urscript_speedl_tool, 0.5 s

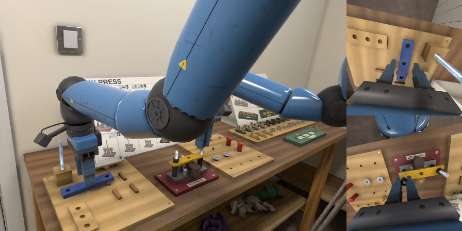R 114 290 672, 0 100 0, -79 0 -61, 17. L -205 346 536, 6 100 4, -61 0 79, 46. Base. Camera 1204, 2 30 96, 100 -7 0

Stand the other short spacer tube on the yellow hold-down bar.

speedl(in_tool([0.000, 0.000, 0.048, 0.00, 0.00, 0.00]), a=5) # right
rq_move(255) # right
speedl(in_tool([0.000, 0.000, 0.000, 0.00, 0.00, 0.00]), a=5) # left
rq_move(131) # left
set_base([0.000, 0.000, 0.000])
